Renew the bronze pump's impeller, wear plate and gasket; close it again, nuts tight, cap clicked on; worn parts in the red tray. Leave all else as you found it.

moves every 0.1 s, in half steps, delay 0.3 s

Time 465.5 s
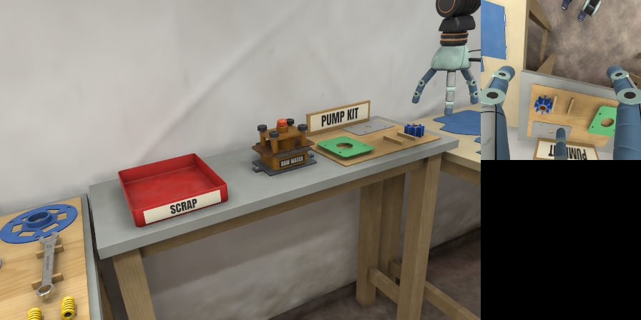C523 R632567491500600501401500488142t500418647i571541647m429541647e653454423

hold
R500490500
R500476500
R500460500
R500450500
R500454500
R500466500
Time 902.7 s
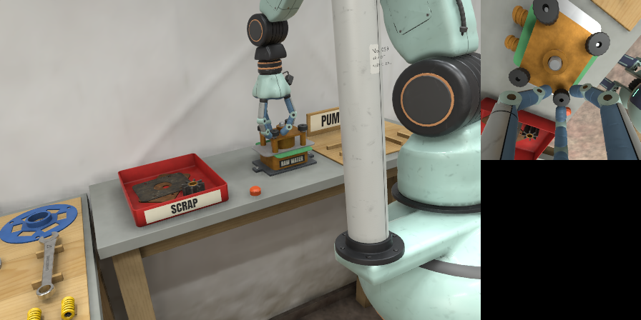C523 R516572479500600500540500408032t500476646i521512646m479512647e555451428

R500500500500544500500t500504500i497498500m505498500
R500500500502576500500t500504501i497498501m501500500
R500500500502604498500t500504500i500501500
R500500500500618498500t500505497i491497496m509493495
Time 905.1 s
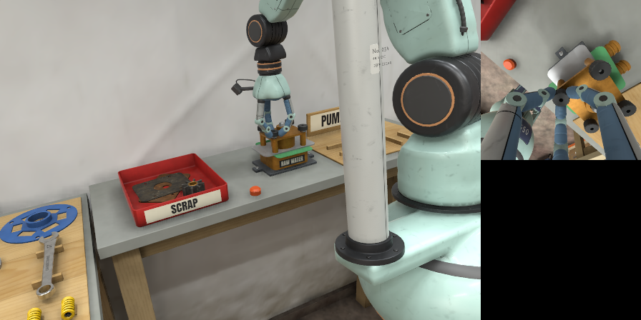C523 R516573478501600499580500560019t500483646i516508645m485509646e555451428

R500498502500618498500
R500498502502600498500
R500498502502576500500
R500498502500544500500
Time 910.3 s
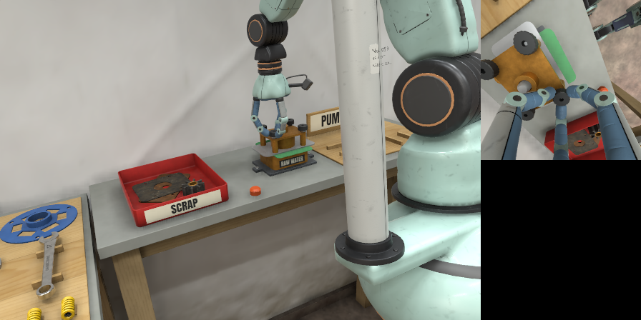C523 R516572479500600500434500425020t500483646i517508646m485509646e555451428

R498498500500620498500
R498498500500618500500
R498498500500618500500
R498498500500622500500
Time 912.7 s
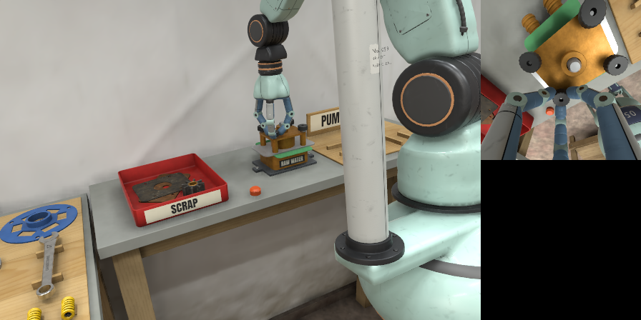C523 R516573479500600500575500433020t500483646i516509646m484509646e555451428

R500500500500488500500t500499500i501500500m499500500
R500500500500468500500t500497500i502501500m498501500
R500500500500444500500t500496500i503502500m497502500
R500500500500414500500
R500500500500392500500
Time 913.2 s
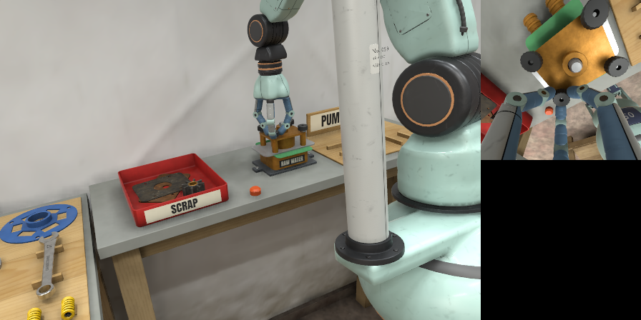C523 R516573479500600500577500437022t500482646i517509646m483510646e555451428

R500500500500384500500t500498500i501501500m499501500
R500500500500382502500t500498500i501501500m499501500
R500500500498378502500
R500500500498378500500
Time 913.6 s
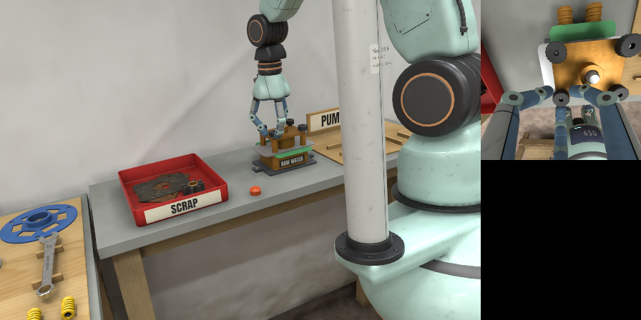C523 R516573479500600500600500492029t500478646i520511646m480511646e555451428

R500500500500380500500
R500500500500382502500
R500500500500380502500
R500500500500380502500
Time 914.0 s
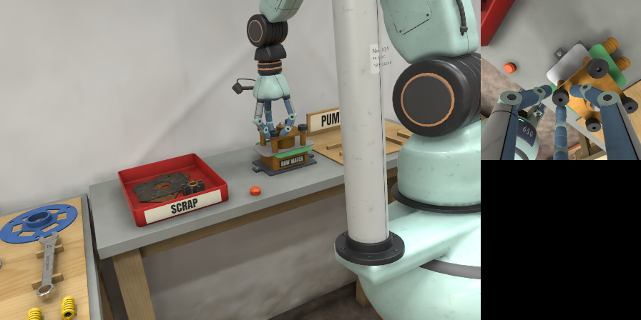C523 R516573479500600500569500573032t500476646i521512646m479512646e555451428

R500500500500382500500
R500500500500382500500
R500500500498382500500
R500500500498380500500
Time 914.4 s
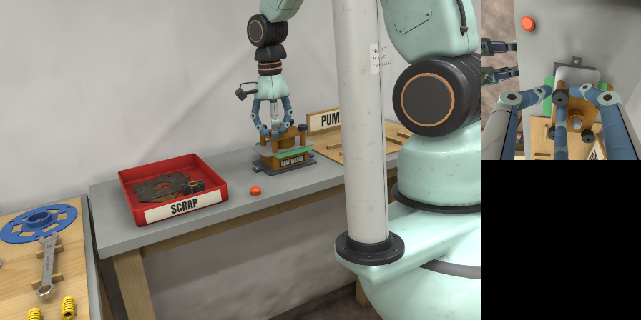C523 R515573479500600500486500599032t500476646i521512646m479512646e555451428

R500500500500380502500
R500500500500380502500
R500500500500380500500
R500500500500380500500
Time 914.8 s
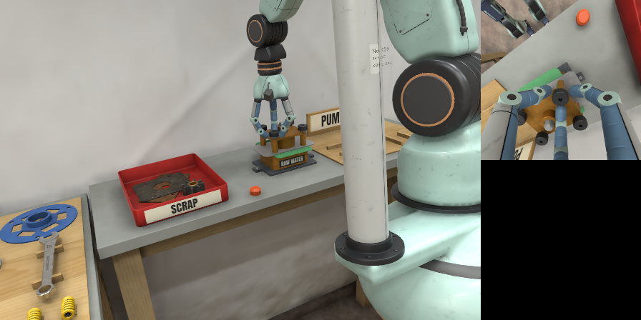C523 R516573478500600500415500552032t500476646i521512646m479512646e555451428

R500500500500380500500
R500500500500380502500
R500500500498380502500
R500498500500380500500
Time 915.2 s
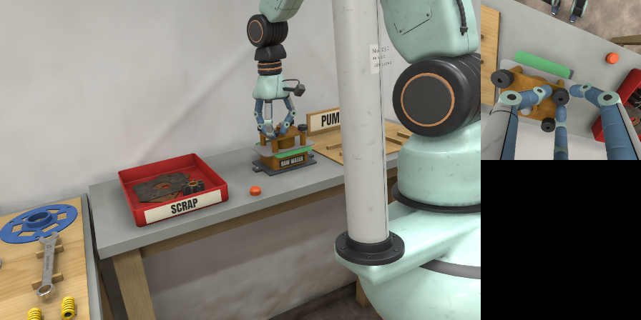C523 R515573479500600500406500465032t500476646i521512646m479512646e555451428

R500500500500382500500
R500500500500388502500
R500500500500412502500
R500500500500442500500
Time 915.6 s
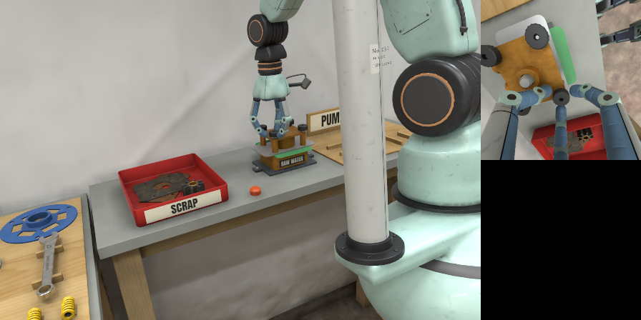C523 R516572479500600500469500405032t500476646i521512646m479512646e555451428

R500500500500470500500
R500500500500490500500
hold
hold
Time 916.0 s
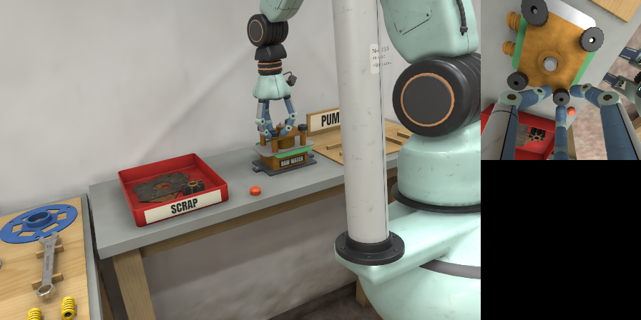C523 R516572479500600500534500406032t500476646i521512646m479512646e555451428

R500500500500502500500t500504500i496498500m504498500
R500500500500508500500
R500500500500524500500t500504500m504498500
R500500500500542500500t500504500i496498500m504497500
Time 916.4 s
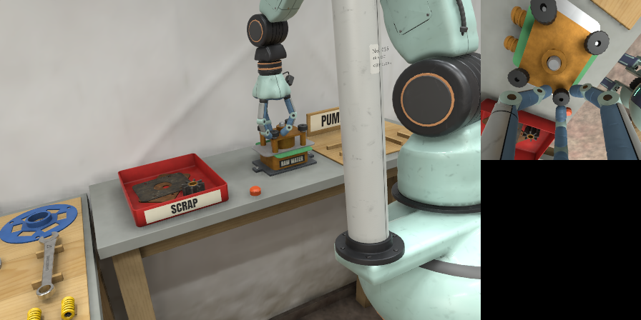C523 R516572478500600500538500408032t500476646i521512646m479512646e555451428

R500500500500574500500t500504500i496498500m504497500
R500500500500604498500t500502500i501500500m500499500
R500500500500618498500t500506497i491496495m508494495
R500500500500620498500t500513493i482491489m517489489
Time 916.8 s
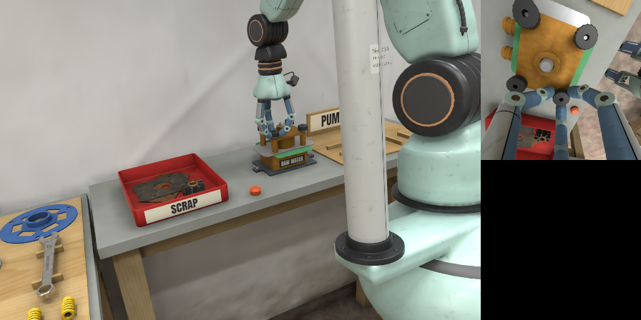C523 R516572478500600500515500401023t500481646i517510647m483510647e555451428

R500500500502620498500t500518490i475487485m523486485
R500500500502618498500
R500498500500620500500i477488486
R500498500500620500500
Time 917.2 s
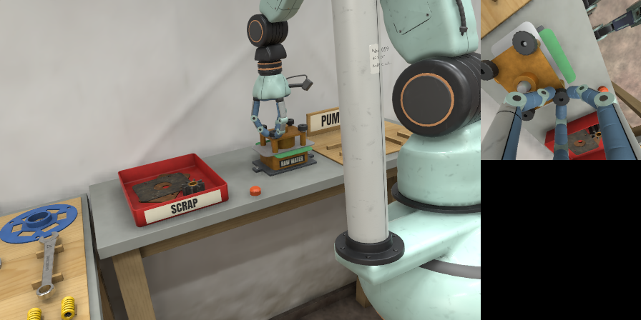C523 R516573479500600500434500425020t500482646i516509646m485509646e555451428

R500500500500622500500
R500498500500618500500
R500498500500620498500
R498500500500620498500
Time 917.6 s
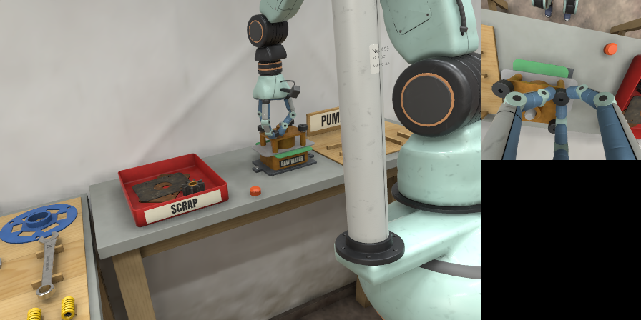C523 R516573479500600500400500504019t500482646i516508645m485509646e555451428

R498498500500620500500
R500498500500620500500
R500500500500620498500
R498500500500620498500
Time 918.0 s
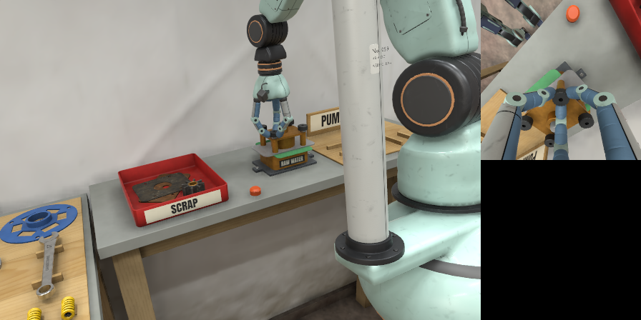C523 R516573478500600500441500581019t500482646i516508645m485509646e555451428

R498498500502620500500
R500498500502618500500
R500500500500620498500
R498500502500620498500
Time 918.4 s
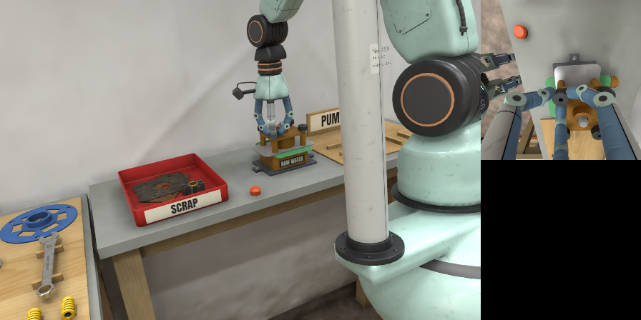C523 R516573478500600500527500596019t500482646i515508645m485509646e555451428

R498498502500620500500
R500498500500620500500
R500500500500618498500
R500500500500614498500
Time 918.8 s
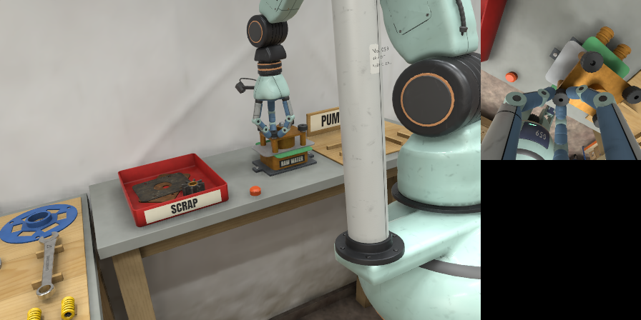C523 R516573478500600500592500539019t500483646i515509645m485509646e555451428

R500498500502596500500
R500498500502574500500
R500500500500542500500i478489487
hold
